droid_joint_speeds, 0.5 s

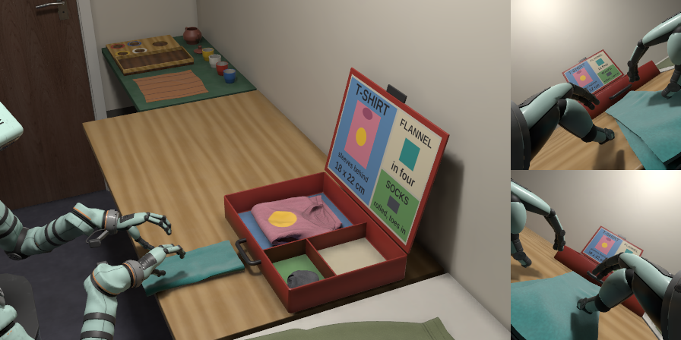R joints 38 34 -37 128 5 -67 82, 550 -46 833, 59 38 -71, 75 7 66, 50, tips 13 8 104, 18 71 105, 3 71 105. L joints 29 21 -25 128 9 -62 60, 551 60 834, 60 -38 -71, -74 7 -66, 50, tips 12 -8 104, 18 -70 105, 3 -70 105. Torso joints 125. Base. Camera 267 -1359 1882, 31 80 -51, 93 -38 -2

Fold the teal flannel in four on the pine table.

[0.02, -0.01, -0.01, -0.05, 0.01, 0.02, 0.00, 0.38, 0.000, 0.000, 0.000, 0.000, 0.000, 0.000, 0.000, 0.000, 0.000, 0.01, 0.01, 0.01, -0.05, 0.01, 0.04, 0.00, 0.38, 0.000, 0.000, 0.000, 0.000, 0.000, 0.000, 0.000, 0.000, 0.000, 0.000, -0.153, -0.058, 0.003]
